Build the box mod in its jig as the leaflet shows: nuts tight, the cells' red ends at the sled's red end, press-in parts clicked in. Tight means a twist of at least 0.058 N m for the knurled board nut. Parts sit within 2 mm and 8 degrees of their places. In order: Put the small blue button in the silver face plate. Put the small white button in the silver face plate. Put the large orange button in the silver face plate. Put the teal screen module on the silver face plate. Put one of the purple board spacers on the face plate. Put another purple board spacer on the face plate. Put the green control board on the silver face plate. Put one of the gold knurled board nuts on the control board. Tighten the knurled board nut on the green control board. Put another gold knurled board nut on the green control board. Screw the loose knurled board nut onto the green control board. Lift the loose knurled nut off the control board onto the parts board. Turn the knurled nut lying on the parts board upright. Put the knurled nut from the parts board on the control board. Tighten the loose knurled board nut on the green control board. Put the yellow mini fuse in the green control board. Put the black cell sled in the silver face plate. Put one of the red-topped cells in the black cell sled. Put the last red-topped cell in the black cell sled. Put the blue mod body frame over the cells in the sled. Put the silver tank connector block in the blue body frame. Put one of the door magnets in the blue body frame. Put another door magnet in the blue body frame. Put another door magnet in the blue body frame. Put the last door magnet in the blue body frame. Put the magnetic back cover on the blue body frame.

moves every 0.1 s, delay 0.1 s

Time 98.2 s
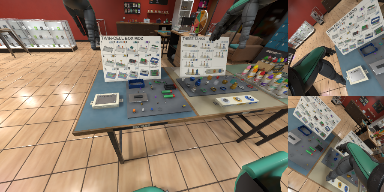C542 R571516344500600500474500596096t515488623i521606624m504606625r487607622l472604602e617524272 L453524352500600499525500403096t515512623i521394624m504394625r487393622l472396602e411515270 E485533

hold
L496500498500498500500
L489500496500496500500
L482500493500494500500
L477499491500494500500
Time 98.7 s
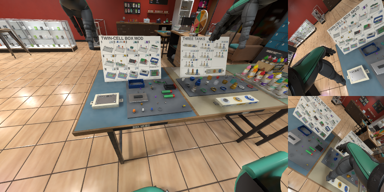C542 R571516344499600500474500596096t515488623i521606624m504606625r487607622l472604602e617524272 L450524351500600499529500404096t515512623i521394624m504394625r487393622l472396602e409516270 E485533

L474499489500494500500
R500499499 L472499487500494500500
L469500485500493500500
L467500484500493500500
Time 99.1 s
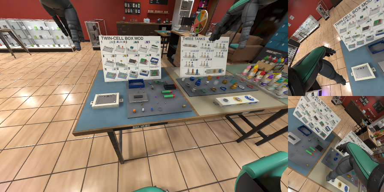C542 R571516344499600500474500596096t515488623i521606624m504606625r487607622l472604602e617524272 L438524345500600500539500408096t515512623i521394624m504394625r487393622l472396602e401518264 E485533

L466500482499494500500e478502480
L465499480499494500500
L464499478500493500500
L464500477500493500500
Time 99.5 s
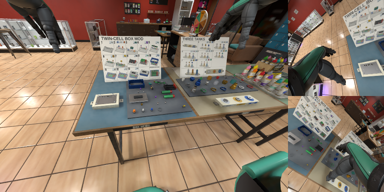C542 R571516344499600500474500596096t515488623i521606624m504606625r487607622l472604602e617524272 L423525337500600500547500412096t515512623i521394624m504394625r487393622l472396602e392519256 E485533

L464500475499494500500
L465500474499494500500
L466500474499494500500
L468499473500493500500
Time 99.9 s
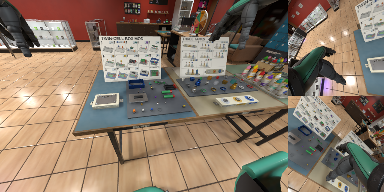C542 R571516344499600500474500596096t515488623i521606624m504606625r487607622l472604602e617524272 L410525328500600500554500416096t515512623i521394624m504394625r487393622l472396602e386522248 E485533

L470499473500493500500e485501473
L471500473499494500500
L473499474499494500500
L476499475500494500500
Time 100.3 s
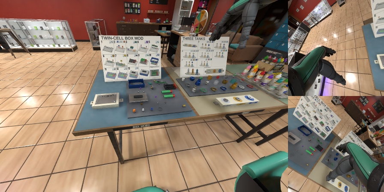C542 R571516344499600500474500596096t515488623i521606624m504606625r487607622l472604602e617524272 L397524316500600499563499422096t515512623i521394624m504394625r487393622l472396602e378523234 E485533

L478500477500493501500
L480500478499493501500
R500500500 L484500481499494500500
L487500484500494500500
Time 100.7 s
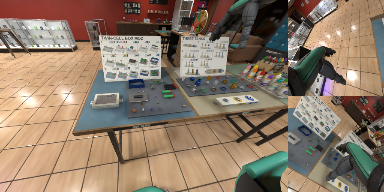C542 R571516344499600500474500596096t515488623i521606624m504606625r487607622l472604602e617524272 L389524308500600499569500428096t515512623i521394624m504394625r487393622l472396602e376525228 E485533

L491500489500495500500
hold
hold
hold
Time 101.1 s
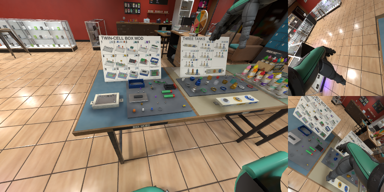C542 R571516344500600500474500596096t515488623i521606624m504606625r487607622l472604602e617524272 L386524304500600500573500431096t515512623i521394624m504394625r487393622l472396602e375525224 E485533

hold
Ri499500500m500491500r500498500
Ri497500500m500470494r500475500l501490505
Ri495500500m501447474r501445484l504460505
Ri495500500m502449453r502441459l507438483
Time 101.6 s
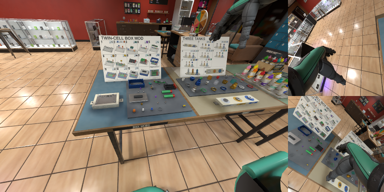C542 R571516344500600500474500596096t515488623i520606624m504594625r487600622l472602603e617524272 L386524304500600499573500431096t515512623i521394624m504394625r487393622l472396602e375525224 E485533

Rm502470457r502462446l506448457
Rr501488462l503476456
Rr501499484l500498474
Rm500500498l500500493
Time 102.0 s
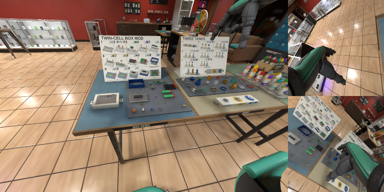C542 R571516344500600500474500597072t515488623i515605624m506544576r489540570l479538569e617524272 L386524304500600499573500431096t515512623i521394624m504394625r487393622l472396602e375525224 E485533

Rr500500499l501500498
R499500500t500502501i500492502r500500499l501500498
R492505498t500507502i500487502
R483511495501499500500t500512501i500484501
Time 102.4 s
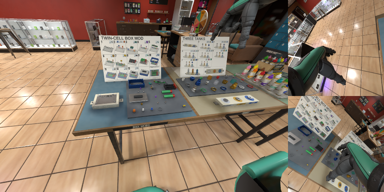C542 R570516344499600500474500597069t515489623i515601625m506544574r490540566l479539561e617524272 L386524304500600499573500431096t515512623i521394624m504394625r487393622l472396602e375525224 E485533

R474521493t500513501i500488500
R468530492t500510500i500490500
R465536491500499501500i500488500
R465537491500498501500t500503498i500488500
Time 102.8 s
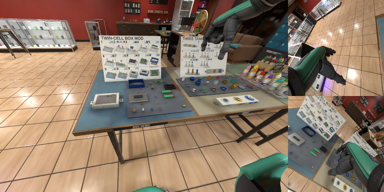C542 R559526341500600501473499596045t515504625i515584626m506544574r490540566l479539560e618526271 L386524304500600499573500431096t515512623i521394624m504394625r487393622l472396602e375525224 E485533

R466537491t500508500i500489500
R467538492501499500500t500511500i500488500
R467538492501499501500t500511500i500488500
R467538491t500510500i500494500
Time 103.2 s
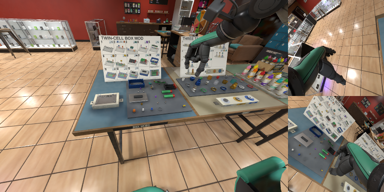C542 R543544337499600502471498596026t515514625i515567626m506543574r490540566l479539560e618529272 L386524304500600499573500431096t515512623i521394624m504394625r487393622l472396602e375525224 E485533

R467539491500499501500t500510500i500496500
R468539492501499500500t500511500
R468539492501499500500e493500515
R469540492t500508498i501490497m500500499r500500499l500500499e490500516
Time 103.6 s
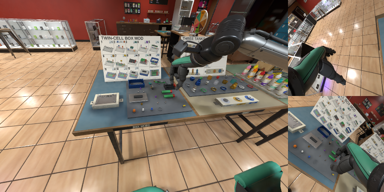C542 R531558334499600502470497595014t515525625i515564626m506543574r490540566l479539560e616530275 L386524304500600499573500431096t515512623i521394624m504394625r487393622l472396602e375525224 E485533

R469540492501499501500t500502500i500499500m500500501r499500500e488502518
R470540492t500502499i500498499m500500501r500500501
R474536493t501510497i501493497m500500498r500500499l500501498
R479532494501499500500t500502500i500503500m500500499r501500500l500501500 L500499500
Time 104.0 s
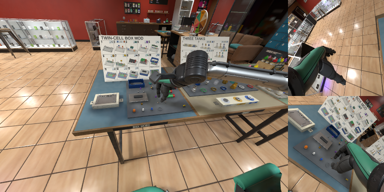C542 R519575331499600503469497595007t515530624i516559625m506543575r490540566l479539559e611531283 L386524304500600499573500431096t515512623i521394624m504394625r487393622l472396602e375525224 E485533

R485524496t500504499i500498499m500500499r500500499
R491517497500499501500t500508498i501493498m500500497r500500497l500500498
R496509499t501512496i502488496l501500497
Rt501508498i501493498m500500497r500500497
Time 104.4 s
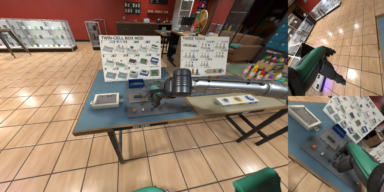C542 R513585329498600503468496595000t516538622i517553622m506544571r490540564l478540558e607534288 L386524304500600499573500431096t515512623i521394624m504394625r487393622l472396602e375525224 E485533

Rt499491503i498511503m500500502r500500502l500500502
Rm500499503r500500502l500500502
Rr500500502
Rm500500502r500500502l500500501
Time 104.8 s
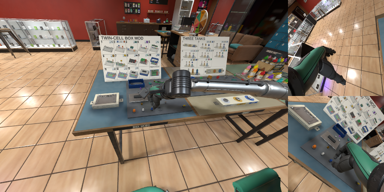C542 R513585330498600503468496595004t515533624i516560625m506543573r490540564l479540558e607534288 L386524304500600499573500431096t515512623i521394624m504394625r487393622l472396602e375525224 E485533

hold
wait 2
R498505501
R497511501t500502500i500499500
R498513501t500504499r500500499
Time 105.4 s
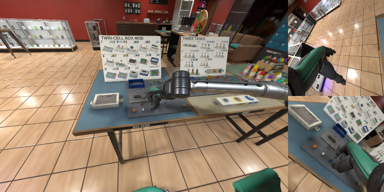C542 R513586330498600503468496595007t515531624i515562625m506543574r490540566l478540559e606534289 L386524304500600499573500431096t515512623i521394624m504394625r487393622l472396602e375525224 E485533

R499510501t501505499i501497499m500500497r500500498l501500498
R500506500t500501500i500501500m500501500r500501500l500500501
Rt500502500i500498500m500500499r500501499l500500499
Rm500500498r500501498l500500498
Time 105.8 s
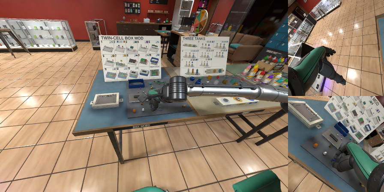C542 R512590330498600503468496595003t515534624i516561625m506544573r490540565l479539559e606536289 L386524304500600499573500431096t515512623i521394624m504394625r487393622l472396602e375525224 E485533

Rt500500501i500501501m500500501r500500501l500500501
Rt500503501i500497501
hold
Rt500505500i501494500
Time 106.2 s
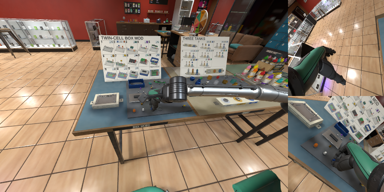C542 R512590330498600503468496595000t515537625i516558626m506544574r490540566l478539560e606536289 L386524304500600499573500431096t515512623i521394624m504394625r487393622l472396602e375525224 E485533

Rt500506500i501493500
Rt500502499i500497499
Rt501505498i501494498m500500498r500500498l501500498
Rt501506497m500500497r500500497
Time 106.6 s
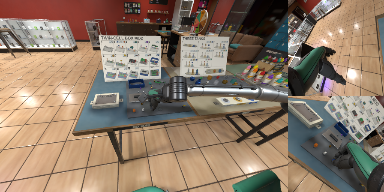C542 R512590330498600503468496595000t515538625i516556626m506544574r490540566l478539559e606536289 L386524304500600499573500431096t515512623i521394624m504394625r487393622l472396602e375525224 E485533

Rt500508498i501493498m500500497l501500497
Rm500500497r500500497
Ri501492498m500500497l500500498
hold
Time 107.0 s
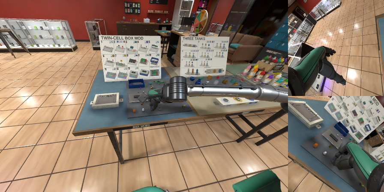C542 R512590330498600503468496595000t515539625i516556626m506544570r490540562l479539557e606536289 L386524304500600499573500431096t515512623i521394624m504394625r487393622l472396602e375525224 E485533

Rt501507498m500500498r499501498l500501498
hold
R500496500
R498492500
R490487502500501500500
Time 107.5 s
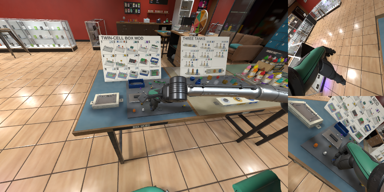C542 R512589330498600503468496595000t515539625i516556626m507544568r490541560l479541554e606535289 L386524304500600499573500431096t515512623i521394624m504394625r487393622l472396602e375525224 E485533

R480485506500502500500e480491518
R466486510500503500500e468489527
R455487513500503499500
R449489515501503499500
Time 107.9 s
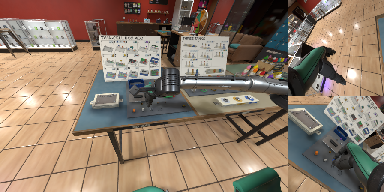C542 R504584332498600503470496595000t515539625i516556626m507544568r490541560l479541554e598532296 L386524304500600499573500431096t515512623i521394624m504394625r487393622l472396602e375525224 E485533

R449491515501503500500
R449492515500503501500e448495521
R449494514500503501500e446495517
R449495514501503500500e447495512
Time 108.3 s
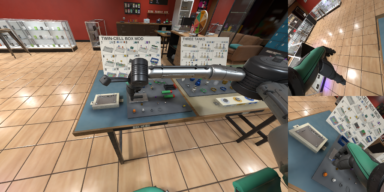C542 R483581339499600503474497597000t515539625i516556626m507544568r490541560l479541554e577531307 L386525304500600499573500431096t515512623i521394624m504394625r487393622l472396602e375525224 E485533

R449496515501503500500e446498508
R448497516501503501500e446500504
R449501515501503501500e446503500
R455501513501503501500e451504497
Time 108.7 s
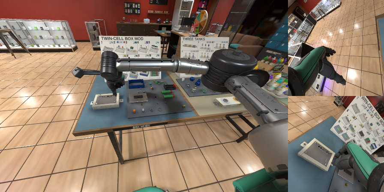C542 R459579345499600503479497598000t515539625i516556626m507544568r490541560l479541554e548530311 L386525304500600499573500431096t515512623i521394624m504394625r487393622l472396602e375526224 E485533

R463502511e459504495
R474506508501502501500e470504495
R484507506501502501500
R493510503
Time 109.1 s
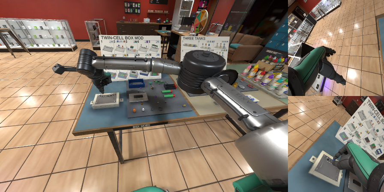C542 R445580349499600503483497598000t515539625i516556626m507544568r490541560l479541554e534531309 L386524304500600499573500431096t515512623i521394624m504394625r487393622l472396602e376525224 E485533

R499512502
R501509501501500500500t502507498
hold
hold
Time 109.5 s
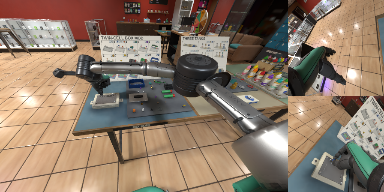C542 R444584350499600503483496599000t515539625i516556626m507544568r490541560l479541554e534533309 L386524304500600499573500431096t515512623i521394624m504394625r487393622l472396602e375525224 E485533

hold
hold
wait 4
R500500499
R500501499
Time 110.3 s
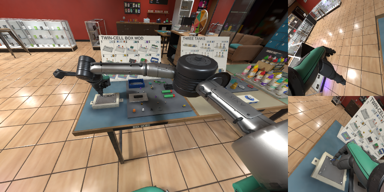C542 R444584350499600504483496598000t516539625i516556626m507544568r490541560l479541554e534533309 L386524304500600499573500431096t515512623i521394624m504394625r487393622l472396602e375525224 E485533

R500502499
R500503500
R500503500
R500502500
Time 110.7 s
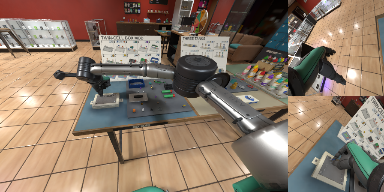C542 R444585350499600504483496599000t516539625i516556626m507544568r490541560l479541554e534533309 L386524304500600499573500431096t515512623i521394624m504394625r487393622l472396602e375525224 E485533

R500501500
R500502500
hold
R500502500
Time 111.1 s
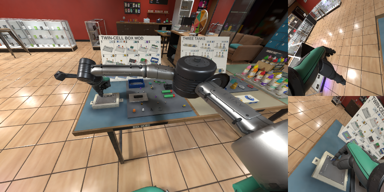C542 R444587350499600504483496598000t516539625i516556626m507544568r490541560l479541554e533534309 L386524304500600499573500431096t515512623i521394624m504394625r487393622l472396602e375525224 E485533

hold
R501501499
R501501499
hold
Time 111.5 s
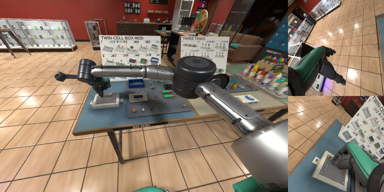C542 R444587349499600504483496598000t516539625i516556626m507544568r490541560l479541554e534534309 L386524304500600499573500431096t515512623i521394624m504394625r487393622l472396602e375525224 E485533

R500500500
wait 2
Rt500504499i500496499
Rt501500500i500499500
Rt500499500i500501500
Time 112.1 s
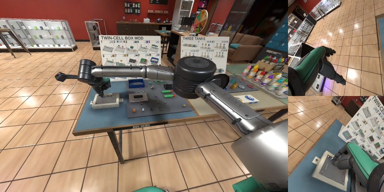C542 R444587349499600504483496598000t516539625i516556626m507544568r490541560l479541554e534534309 L386524304500600499573500431096t515512623i521394624m504394625r487393622l472396602e375525224 E485533

Rt500498500i500501500
Rt500497500i500502500
Rt500497500i500503500
Rt500493499i500506499m500500502r500500502l500500502
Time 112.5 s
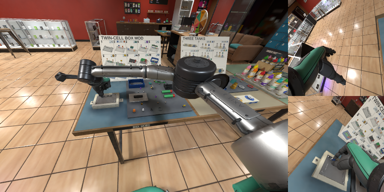C542 R444587349499600504483496598000t516537625i516558627m507544568r490541560l479541554e534534309 L386524304500600499573500431096t515512623i521394624m504394625r487393622l472396602e375525224 E485533

Ri499504499l500498503
Rt499497499m500500502r500501503l500499504
Rt499500500m500500502r500500502l501499503
Rm500500502r500500502
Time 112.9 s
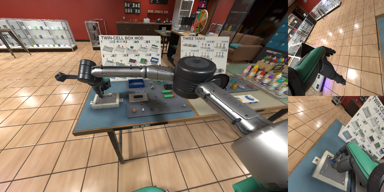C542 R444587349499600504483496598008t516531624i515562626m507544570r490541562l478539557e534534309 L386524304500600499573500431096t515512623i521394624m504394625r487393622l472396602e375525224 E485533

Rm500500502r500500502
Ri500499500m500500502r500500502
Rm500500502r500499501
Rr500499501
R500495500m500500502
R500487500
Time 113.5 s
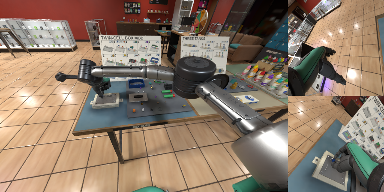C542 R444587349499600504483496598006t515532624i515562626m507544574r490540566l479539559e534534309 L386524304500600499573500431096t515512623i521394624m504394625r487393622l472396602e375525224 E485533

R505482498t500499500i500501500
R515484494500501500500
R529488489500502500500e530490505
R542491484500503500500
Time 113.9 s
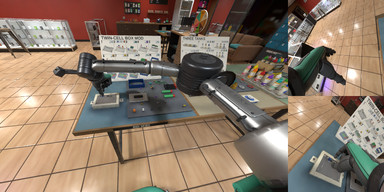C542 R448581348498600504484496599007t515531624i515562626m507544575r490540566l479539559e537532309 L386524304500600499573500431096t515512623i521394624m504394625r487393622l472396602e376525224 E485533

R551495481
R554500479499502499500
R554501480499503499500e550499498
R553502480499503500500e549498494
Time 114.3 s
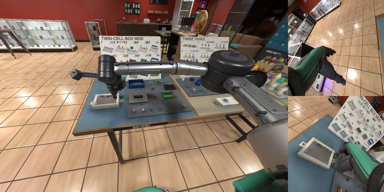C542 R468580340498600504487495599008t515531624i515562626m507544575r490540566l479539559e556530311 L386525304500600499573500431096t515512623i521394624m504394625r487393622l472396602e375525224 E485533

R553504480499502500500e550500490
R552506479499502499500e548503487
R549509480499502499500e543504485
R543510483499503499500e539504484
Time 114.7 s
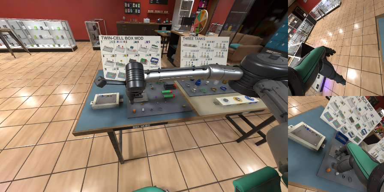C542 R490581332498600505491495599008t515531624i515562626m507544575r490540566l479539559e577530307 L386524304500600499573500431096t515512623i521394624m504394625r487393622l472396602e375525224 E485533

R533510488e529504486
R522511492
R512510495499501499500
hold
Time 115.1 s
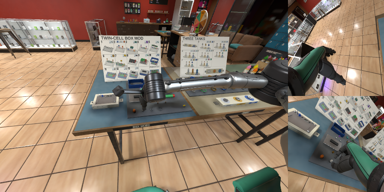C542 R502586327499600504493496600008t515531624i515562626m507544575r490540566l479539559e590532302 L386524304500600499573500431096t515512623i521394624m504394625r487393622l472396602e375525224 E485533

hold
hold
hold
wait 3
R498504501
